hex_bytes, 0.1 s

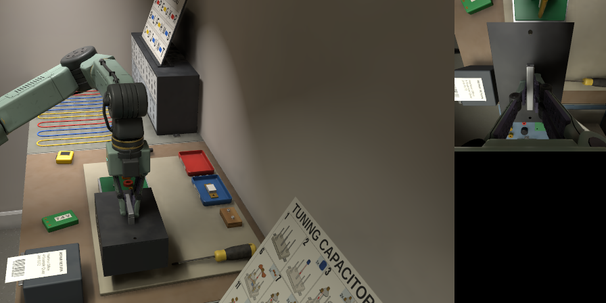R -171 592 874, 0 100 0, 95 0 31, 11. Base. Camera 750, 3 45 89, 100 -7 0

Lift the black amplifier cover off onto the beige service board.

8077F7883800800800FFE800800800
